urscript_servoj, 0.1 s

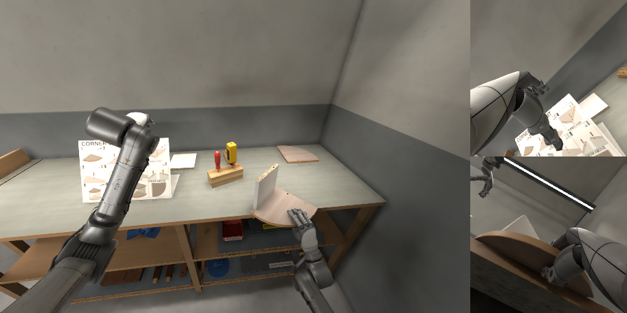R joints -5 14 -9 83 9 52 4, 581 -311 11, 99 17 1, -1 0 100, 11, tips 16 35 133, 26 62 135, 7 63 135, -11 64 131. L joints 48 23 -11 114 2 -94 21, 731 255 347, 51 18 -84, -86 4 -51, 104, tips 9 10 133, 25 -112 135, 6 -113 135, -11 -113 131. Torso joints 712. Base. Head -7 32. Camera 143 -10 613, 84 -10 -53, -11 -99 0
servoj([-0.0959, 0.2367, -0.1656, 1.4539, 0.1570, 0.9081, 0.0781]) # right
rq_move(227) # right
set_thumb([0.016, 0.035, 0.133]) # right
set_index([0.026, 0.062, 0.135]) # right
set_middle([0.007, 0.063, 0.135]) # right
set_ring([-0.011, 0.064, 0.131]) # right
servoj([0.8418, 0.4061, -0.1954, 1.9853, 0.0289, -1.6380, 0.3634]) # left
rq_move(0) # left
set_thumb([0.009, 0.010, 0.133]) # left
set_index([0.025, -0.112, 0.135]) # left
set_middle([0.006, -0.113, 0.135]) # left
set_ring([-0.011, -0.113, 0.131]) # left
set_torso([0.712])
set_base([0.000, 0.000, 0.0000])
set_head([-0.1138, 0.5599])

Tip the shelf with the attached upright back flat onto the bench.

servoj([-0.0977, 0.2370, -0.1663, 1.4567, 0.1547, 0.8918, 0.0769]) # right
rq_move(255) # right
set_thumb([0.023, 0.082, 0.106]) # right
set_index([0.020, 0.036, 0.122]) # right
set_middle([0.006, 0.049, 0.129]) # right
set_ring([-0.011, 0.059, 0.130]) # right
servoj([0.8422, 0.4058, -0.1959, 1.9833, 0.0288, -1.6368, 0.3636]) # left
set_thumb([0.008, 0.010, 0.133]) # left
set_middle([0.007, -0.113, 0.135]) # left
